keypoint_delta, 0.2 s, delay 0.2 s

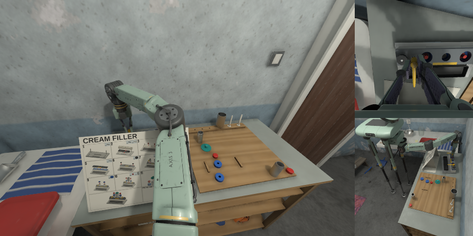R -286 454 565, 4 100 0, 95 -4 31, 15. Base. Head -9 34. Camera 1362, 0 55 83, 100 0 0

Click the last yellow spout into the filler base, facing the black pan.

R500508500514499505486500496 B500500500
